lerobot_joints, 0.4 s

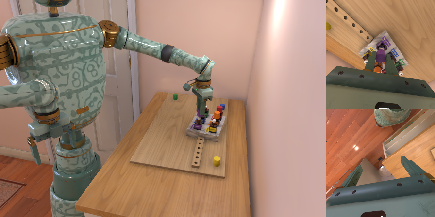R joints 84 57 -93 130 -133 102 -139, 345 -224 1028, 0 0 -100, 0 100 0, 110. L joints 59 52 -54 83 108 -117 121, 501 381 1000, -1 0 -100, -85 52 1, 26. Torso joints 421. Base. Camera 1047 -494 1526, -59 67 -45, 75 66 0
{"right_j1.pos": 84.4, "right_j2.pos": 57.4, "right_j3.pos": -93.4, "right_j4.pos": 129.5, "right_j5.pos": -132.7, "right_j6.pos": 102.0, "right_j7.pos": -138.9, "right_grip.pos": 100, "left_j1.pos": 59.0, "left_j2.pos": 51.7, "left_j3.pos": -54.0, "left_j4.pos": 83.1, "left_j5.pos": 107.6, "left_j6.pos": -116.7, "left_j7.pos": 121.4, "left_grip.pos": 24, "t1.pos": 421.3, "forward.pos": 0.0, "left.pos": 0.0, "turn_left.pos": 0.0}

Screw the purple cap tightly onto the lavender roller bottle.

{"right_j1.pos": 84.4, "right_j2.pos": 57.4, "right_j3.pos": -93.4, "right_j4.pos": 129.5, "right_j5.pos": -132.7, "right_j6.pos": 102.0, "right_j7.pos": -138.9, "right_grip.pos": 100, "left_j1.pos": 57.8, "left_j2.pos": 52.0, "left_j3.pos": -54.0, "left_j4.pos": 83.7, "left_j5.pos": 106.5, "left_j6.pos": -115.2, "left_j7.pos": 121.8, "left_grip.pos": 20, "t1.pos": 421.3, "forward.pos": -0.1, "left.pos": 0.1, "turn_left.pos": 0.0}
